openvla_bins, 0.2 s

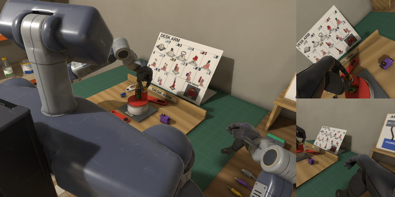R 263 138 730, -37 39 84, 44 -72 53, 68, tips 15 5 124, 24 89 125, 6 88 125, -10 40 66, -22 39 59. L -19 -53 1022, -4 83 55, -73 35 -58, 4, tips 16 -35 124, 16 -64 125, 7 -44 67, -10 -41 59, -21 -40 54. Base. Camera 657, 3 -84 -55

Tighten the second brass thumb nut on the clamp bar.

128 128 128 128 128 128 181 128 128 128 128 128 128 128 128 128 128 128 128 128 128 128 128 129 128 123 192 171 0 128 128 128 128 128 128 128 128 128 128 128 128 128 128 128 128 128 128
